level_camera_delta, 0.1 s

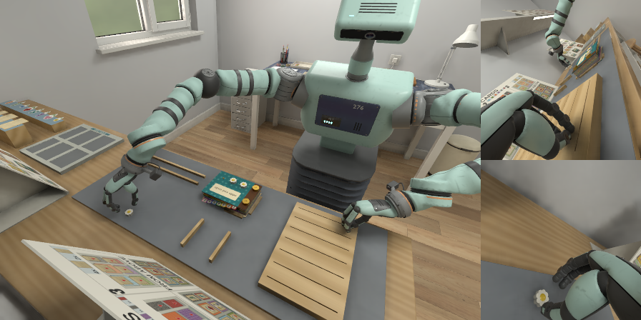R -310 481 449, 0 100 1, -91 1 -42, 29, tips 13 18 104, 20 60 105, 5 61 105. L 283 487 389, -41 91 -5, 91 41 8, 0, tips 12 -36 100, 20 -40 103, 3 -36 103. Base. Camera 1345, 1 58 81, 100 -2 0

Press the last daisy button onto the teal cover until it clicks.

R500502499500500501499t500500500i500500500m500500500 L499504500500500500500t496502500i499502500m498495503 B500500500
